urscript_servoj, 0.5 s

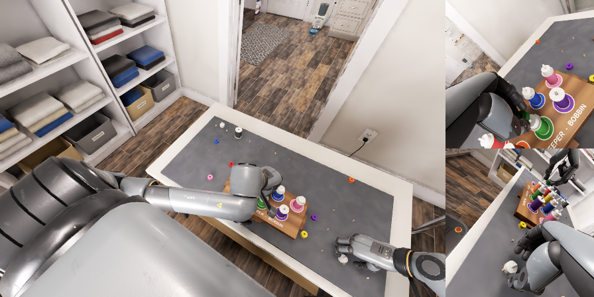R joints 15 73 -50 114 94 -42 -60, 401 -236 51, -1 0 -100, 13 99 0, 34, tips 17 22 124, 26 73 124, 6 72 124, -13 41 67. L joints 6 42 -55 129 -1 -72 54, 417 69 133, 0 0 -100, -96 27 -1, 14, tips 17 -31 124, 25 -62 124, 6 -60 124, -14 -43 57. Torso joints 777. Camera 112 41 724, 50 34 -80, 55 -83 0
servoj([0.2672, 1.2808, -0.8743, 1.9839, 1.6472, -0.7260, -1.0440]) # right
rq_move(165) # right
set_thumb([0.017, 0.022, 0.124]) # right
set_index([0.026, 0.073, 0.124]) # right
set_middle([0.006, 0.072, 0.124]) # right
set_ring([-0.013, 0.041, 0.067]) # right
servoj([0.1129, 0.7280, -0.9648, 2.2510, -0.0258, -1.2500, 0.9414]) # left
rq_move(219) # left
set_thumb([0.017, -0.031, 0.124]) # left
set_index([0.025, -0.062, 0.124]) # left
set_middle([0.006, -0.060, 0.124]) # left
set_ring([-0.014, -0.043, 0.057]) # left
set_torso([0.777])

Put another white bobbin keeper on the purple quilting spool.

servoj([0.2625, 1.2310, -0.8954, 1.9278, 1.6283, -0.7160, -1.0745]) # right
rq_move(181) # right
set_thumb([0.017, 0.027, 0.123]) # right
set_index([0.026, 0.070, 0.124]) # right
set_middle([0.006, 0.069, 0.124]) # right
set_ring([-0.013, 0.040, 0.066]) # right
servoj([0.1063, 0.7208, -0.9732, 2.2249, -0.0407, -1.2263, 0.9462]) # left
rq_move(255) # left
set_thumb([0.017, -0.038, 0.122]) # left
set_index([0.025, -0.059, 0.123]) # left
set_middle([0.006, -0.056, 0.123]) # left
set_ring([-0.013, -0.043, 0.057]) # left
